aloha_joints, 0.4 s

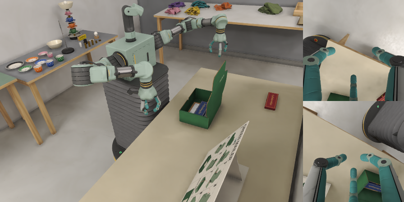R joints 132 57 -125 130 -99 92 124, 361 -270 148, 0 1 -100, -6 100 1, 40, tips 0 -28 146, 24 14 146, -24 14 146. L joints 113 88 -99 94 -135 130 22, 357 580 141, 0 0 -100, 47 88 0, 102, tips 0 59 147, 51 -29 147, -51 -29 147. Torso joints 254. Base. Camera 1008 -975 878, -54 61 -58, 78 62 -8
[1.972, 1.538, -1.731, 1.644, -2.353, 2.263, 0.376, 0.72, 0.000, 0.059, 0.147, 0.051, -0.029, 0.147, -0.051, -0.029, 0.147, 2.310, 0.987, -2.181, 2.277, -1.728, 1.607, 2.162, 0.28, 0.000, -0.028, 0.146, 0.024, 0.014, 0.146, -0.024, 0.014, 0.146, 0.254, 0.000, 0.000, 0.000]

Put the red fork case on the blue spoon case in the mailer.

[1.970, 1.534, -1.732, 1.640, -2.354, 2.264, 0.375, 0.72, 0.000, 0.059, 0.147, 0.051, -0.029, 0.147, -0.051, -0.029, 0.147, 2.309, 0.985, -2.181, 2.275, -1.728, 1.606, 2.162, 0.28, 0.000, -0.029, 0.146, 0.025, 0.014, 0.146, -0.024, 0.014, 0.146, 0.254, -0.023, 0.055, -0.185]
